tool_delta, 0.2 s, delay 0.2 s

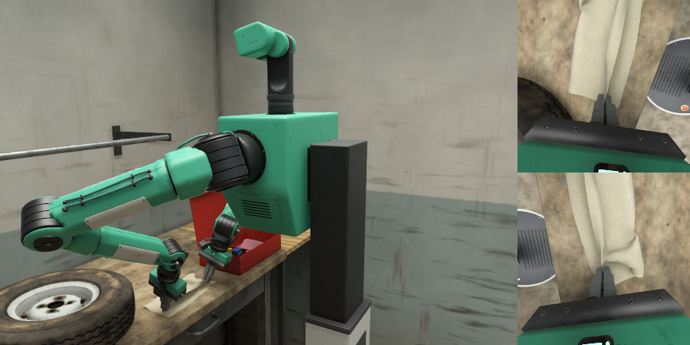R -199 628 1366, -37 93 -2, -84 -32 44, 2. L -304 626 1175, -20 93 32, 84 33 -44, 2. Base. Camera 656, 0 17 98, 100 2 0

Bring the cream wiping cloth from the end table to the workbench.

R498495498500500500498 L501505499500500500499 B500500500
